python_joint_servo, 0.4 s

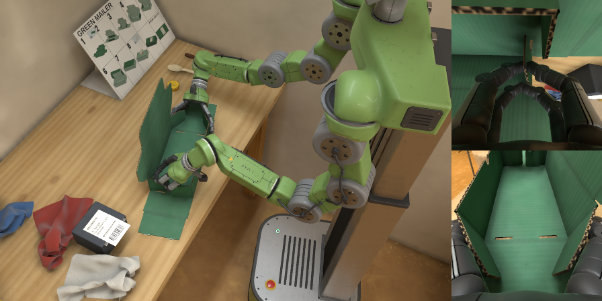R joints 21 16 27 32 102 -124 21, 530 -143 848, 2 89 -45, 100 -2 0, 126, tips 18 -80 142, 18 79 142, -18 75 144, -18 -79 143. L joints -14 -19 36 91 14 -81 -53, 561 114 888, 64 -1 -77, 1 100 0, 0, tips 19 5 144, 18 -7 146, -18 -8 148, -18 0 142. Torso joints 747. Base. Camera 232 900 2113, 10 -61 -79, -98 -19 2
right.servo_j([0.363, 0.285, 0.473, 0.558, 1.779, -2.172, 0.375])
right.gripper.move(0.126)
right.move_thumb(0.018, -0.080, 0.142)
right.move_index(0.018, 0.079, 0.142)
right.move_middle(-0.018, 0.075, 0.144)
right.move_ring(-0.018, -0.079, 0.143)
left.servo_j([-0.249, -0.339, 0.631, 1.583, 0.243, -1.417, -0.922])
left.gripper.move(0.000)
left.move_thumb(0.019, 0.005, 0.144)
left.move_index(0.018, -0.007, 0.146)
left.move_middle(-0.018, -0.008, 0.148)
left.move_ring(-0.018, 0.000, 0.142)
torso.move(0.747)
base.move(0.000, 0.000, 0.000)

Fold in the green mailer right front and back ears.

right.servo_j([0.360, 0.285, 0.475, 0.557, 1.784, -2.182, 0.373])
right.move_index(0.018, 0.074, 0.144)
right.move_middle(-0.018, 0.065, 0.147)
right.move_ring(-0.018, -0.065, 0.148)
left.servo_j([-0.248, -0.346, 0.657, 1.604, 0.277, -1.483, -0.906])
left.move_thumb(0.019, 0.006, 0.144)
left.move_index(0.018, -0.008, 0.146)
left.move_middle(-0.018, -0.008, 0.147)
left.move_ring(-0.018, 0.001, 0.143)
torso.move(0.746)
